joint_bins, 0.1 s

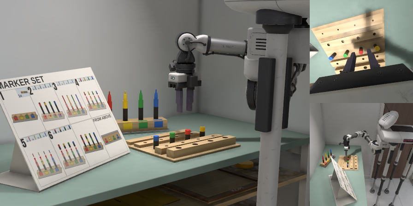R joints 72 100 -76 123 -74 96 -126, 623 -58 121, 0 1 -100, -1 -100 -1, 34. Torso joints 565. Base. Camera -597 1136 429, 74 -65 -17, -66 -76 1

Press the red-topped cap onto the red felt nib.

131 125 125 135 124 125 131 78 128 128 128 128
